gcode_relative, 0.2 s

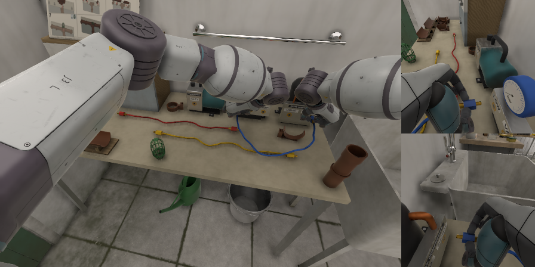R 942 -268 79, 43 12 -89, -6 -98 -16, 5, tips 21 39 133, 28 72 134, 9 56 78. L 915 45 78, 50 -4 -86, 19 -97 16, 4, tips 21 -39 133, 27 -72 134, 9 -56 79. Base. Head 16 43. Camera 225 22 590, 70 20 -69, 27 -96 0

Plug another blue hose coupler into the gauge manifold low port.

T1 G91 G1 X8.4 Y0.7 Z-14.6 A0.0 B0.0 C0.0 S0.0
T1 M100 (thumb) 1.3 4.9 -3.2
T1 M100 (index) 1.4 -4.1 -3.0
T2 G91 G1 X9.0 Y0.2 Z-14.6 A0.0 B0.0 C0.0 S0.0
